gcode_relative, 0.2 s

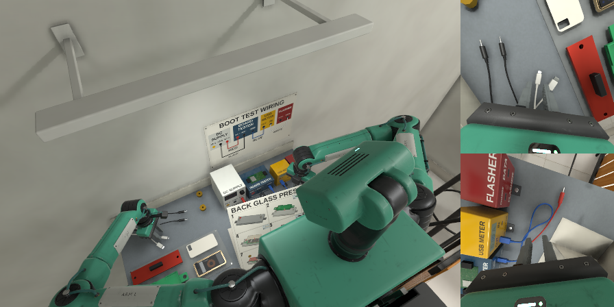R 433 -223 83, -1 -5 -100, -90 -44 4, 22. L 528 409 39, -12 -17 -98, -81 58 0, 23. Base. Camera -43 288 1108, 59 -24 -77, -43 -90 -5

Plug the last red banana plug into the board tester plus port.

T1 G91 G1 X-14.4 Y-31.3 Z-10.7 A-3.5 B0.8 C-10.9 S22.4
